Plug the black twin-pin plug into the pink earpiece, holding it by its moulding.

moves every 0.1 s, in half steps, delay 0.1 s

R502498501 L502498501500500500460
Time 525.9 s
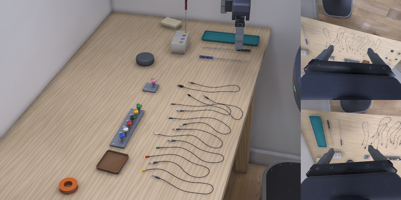C536 R555695648500600500482500402110e627622675 L554681562500600500482500402110e626621530

L498508508501502503460
L490526520505508509460
L481546533509514513500
L474560543512518517460
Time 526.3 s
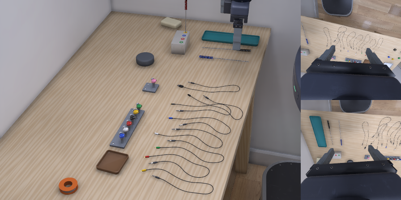C536 R555695648500600500482500402110e627622675 L552686566495600503477502403085e625621531

L468572551512522521460
L464580556513524524460
L463582557513524524462
L463584557514524525500
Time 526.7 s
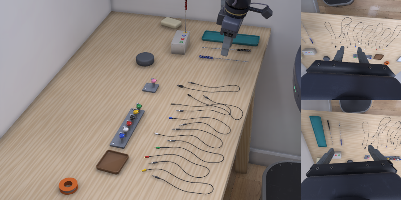C536 R555695648500600500482500402110e627622675 L545702577482597513461505408027e620621532

L465584557514524525500
L465586557514526525500
L466586555514526525500
L464584554515524523500
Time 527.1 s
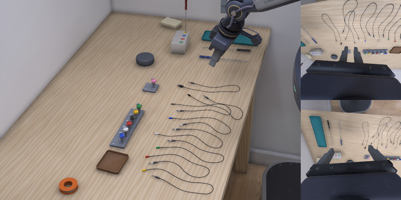C536 R555695648500600500482500402110e627622675 L537719588470592527445506417018e609623536

R503500499 L464586554517524524500
L465586552514524525500
L470586548514524525500
L469588549514526525500
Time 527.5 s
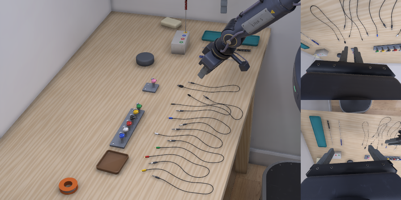C536 R555695648500600500482500402110e627622675 L530737599462583541431504428018e591630539

L472584542514522522500
L475572537510516516500
L481558529506510510500
L486542520
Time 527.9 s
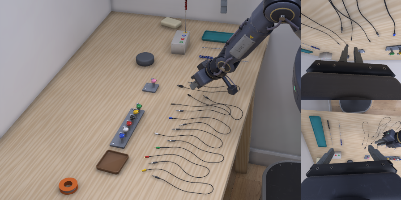C536 R555695648500600500482500402110e627622675 L525752606459575552422501437018e574644539

L493526510
hold
L502500501
hold
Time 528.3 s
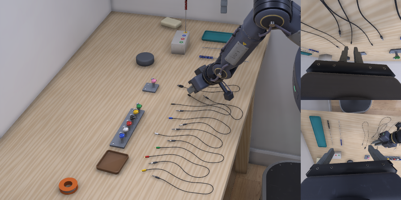C536 R555695648500600500482500402110e627622675 L524756608458574552422500437018e571647540

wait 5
L497504505500500500495
L493512510
L490520515
L489522513
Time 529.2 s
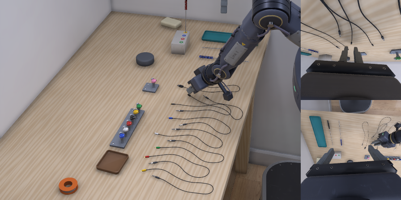C536 R555695648500600500482500402110e627622675 L522758609458574552422500437013e569649542

L492518512
L495514506
L497508505
L499506502
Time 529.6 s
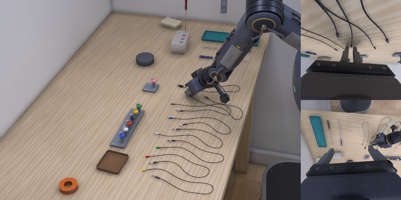C536 R555695648500600500482500402110e627622675 L520762611458574552422500437013e566652545

hold
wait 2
L502498501500500500487
hold
hold
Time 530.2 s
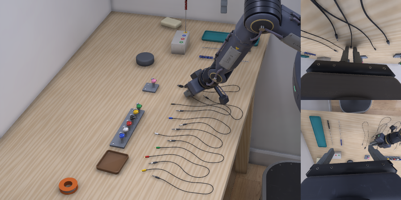C536 R555695648500600500482500402110e627622675 L520762611458574552422500437013e566652545

hold
hold
hold
L504496500
L507490499
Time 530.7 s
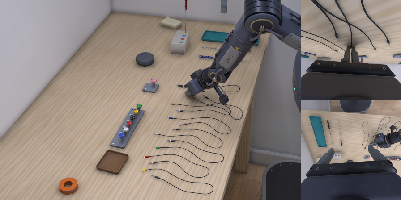C536 R555695648500600500482500402110e627622675 L520762611458574552422500437004e566652545

L511482496
L511478496
L510480498
hold
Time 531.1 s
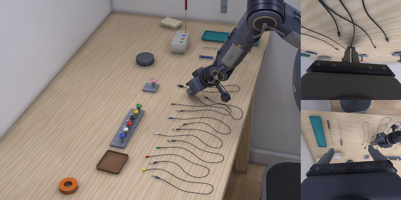C536 R555695648500600500482500402110e627622675 L522759611458574552422500437004e568649544

L503496499
hold
hold
hold
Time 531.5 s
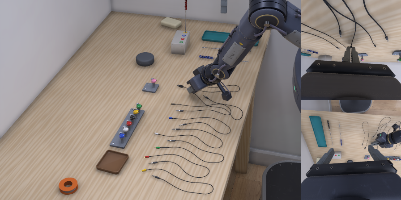C536 R555695648500600500482500402110e627622675 L522758611458574552422501437004e568649544

L492492503497492496500
L480486508493484492500
L469482514489476486500
L463480515486472482500
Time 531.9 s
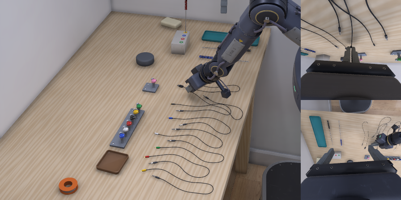C536 R555695648500600500482500402110e627622675 L519757612458578547427502432004e571645552

L461480516486470480500
L458478517486468480500
L458482517485468481500
L458484517485468481500
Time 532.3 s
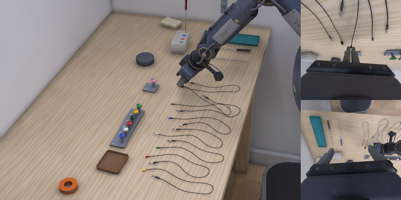C536 R555695648500600500482500402110e627622675 L511753615461587530444504418004e575641572

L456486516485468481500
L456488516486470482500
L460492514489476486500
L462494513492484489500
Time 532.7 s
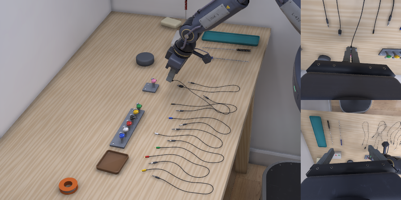C536 R555695648500600500482500402110e627622675 L502751619469594514463501407004e575646586

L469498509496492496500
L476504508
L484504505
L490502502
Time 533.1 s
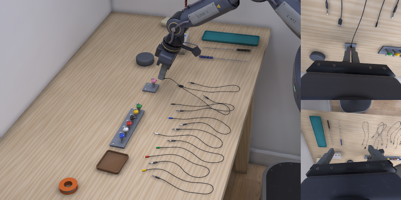C536 R555695648500600500482500402110e627622675 L495751621471595509468500405004e572652589

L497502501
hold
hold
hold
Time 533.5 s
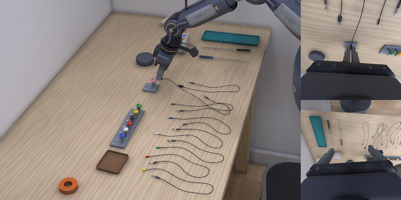C536 R555695648500600500482500402110e627622675 L495751621471595510468500405004e572652589

hold
hold
L502498496
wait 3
L500498500498498495500
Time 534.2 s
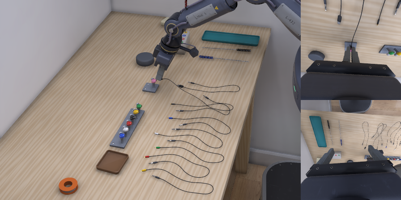C536 R555695648500600500482500402110e627622675 L495751621471595510468500405004e572652589

L500498500496498489500
L500500500497500487500
L501500498496500489500
L503500499497500492500
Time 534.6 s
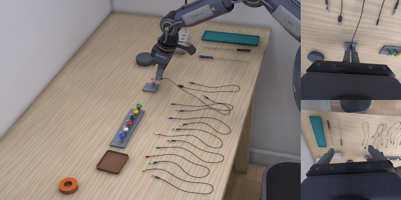C536 R555695648500600500482500402110e627622675 L494751621479598507468500405004e570655589

hold
hold
L501498498
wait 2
L497496501
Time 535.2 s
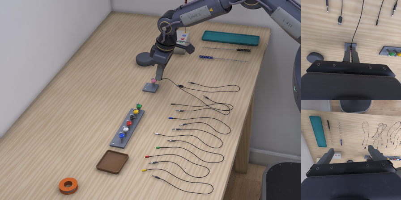C536 R555695648500600500482500402110e627622675 L494751621480598507468500405004e569656589

L495496502
L495500502
L497504501
L497504501
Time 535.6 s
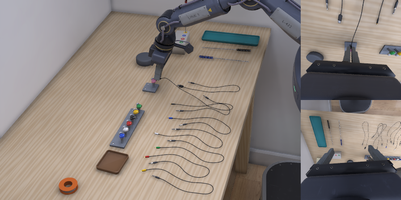C536 R555695648500600500482500402110e627622675 L493752622480598507468500405004e568657590

L497502501
L498502499
L497502501
hold
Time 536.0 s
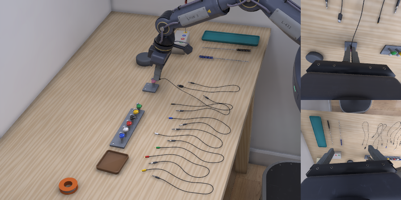C536 R555695648500600500482500402110e627622675 L493752622480598507468500405004e568658590

hold
L503498499
L506494496
L508494497
hold
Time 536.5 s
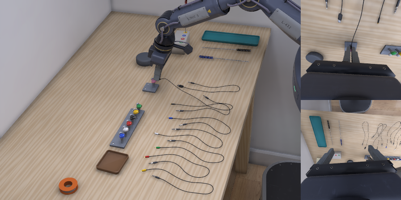C536 R555695648500600500482500402110e627622675 L493752622480598507468500405004e568657590

hold
L498500499
L498502499
L498504499
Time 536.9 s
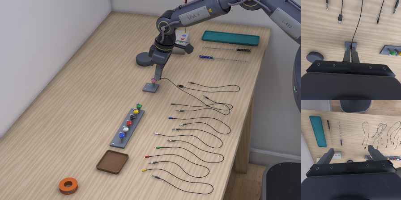C536 R555695648500600500482500402110e627622675 L493752622480598507468500405004e568658590

L497502501
L496502500
hold
hold
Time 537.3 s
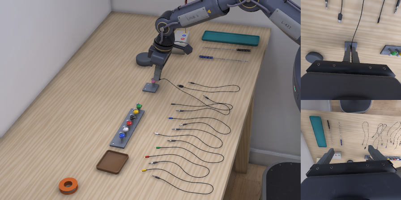C536 R555695648500600500482500402110e627622675 L493752622480598507468500405004e568659590

L496500500
L493502501
L493502501
L492502503
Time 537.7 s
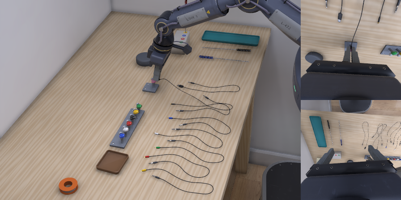C536 R555695648500600500482500402110e627622675 L492753622481598506468500405004e567659590

L490502502
hold
L493502501
hold
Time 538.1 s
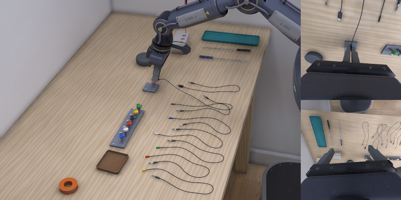C536 R555695648500600500482500402110e627622675 L492753622481598506468500405004e567660590

hold
L496500500
L501498498
hold
L504498497
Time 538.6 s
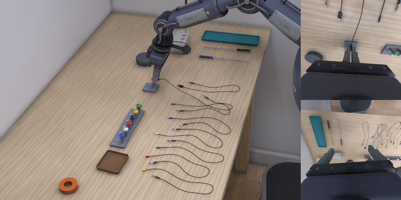C536 R555695648500600500482500402110e627622675 L492753622480598507468500405004e567660590

hold
hold
L503496499500500500516
R503498499
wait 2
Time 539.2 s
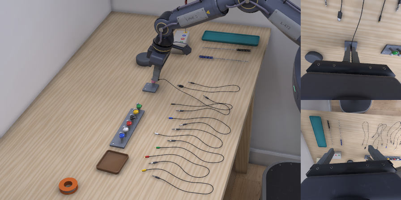C536 R555695648500600500482500402110e627622675 L492753622480598507468500405004e567659590

hold
hold
L503498499
L506488496
L512472495
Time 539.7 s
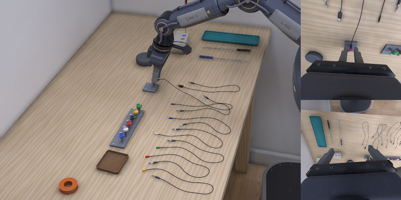C536 R555695648500600500482500402110e627622675 L492752622480598507468500405020e568658590

L519448494
L527430491
L529420490
L530418488
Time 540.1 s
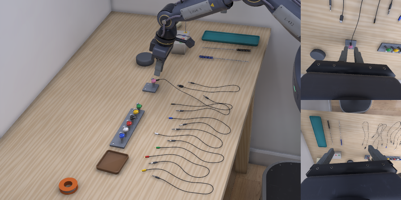C536 R555695648500600500482500402110e627622675 L496742621480598507468500405020e573649587

L525434490
L519454494
L511476496
hold
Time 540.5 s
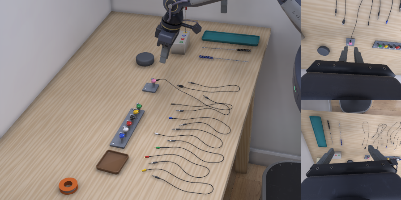C536 R555695648500600500482500402110e627622675 L500730619480598507468500405020e578643584

L503498499
hold
hold
hold
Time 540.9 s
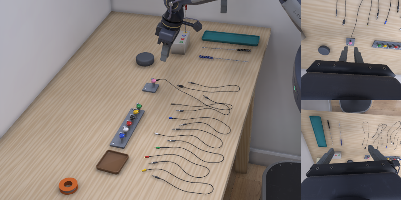C536 R555695648500600500482500402110e627622675 L500729619480598507468500405020e578643584

hold
hold
hold
hold
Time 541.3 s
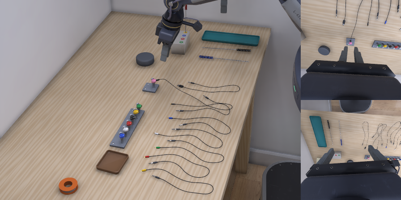C536 R555695648500600500482500402110e627622675 L500729619480598507468500405020e578643584

done
